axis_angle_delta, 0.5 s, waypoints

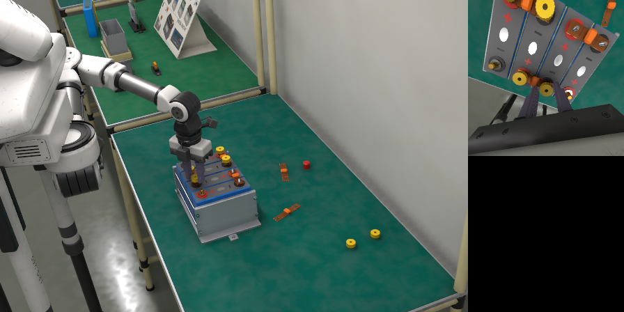R 503 177 155, 0 -1 -100, 83 -56 0, 30. Base. Camera 643 -1204 1160, -2 82 -57, 100 -4 -8

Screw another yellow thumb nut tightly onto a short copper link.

rotation: 0.00 0.01 1.00 62.4
